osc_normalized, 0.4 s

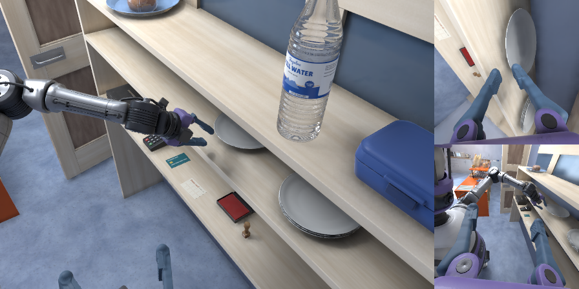R 283 -151 275, 14 97 -18, 97 -17 -17, 100. L 656 223 58, 79 -1 -62, 62 -1 79, 21. Camera 243 -408 683, 44 61 -66, 81 -58 1

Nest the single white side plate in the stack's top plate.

[0.000, 0.000, 0.000, 0.000, 0.000, 0.000, -1.00, 0.080, 0.001, -0.040, 0.000, 0.000, 0.000, 0.57]
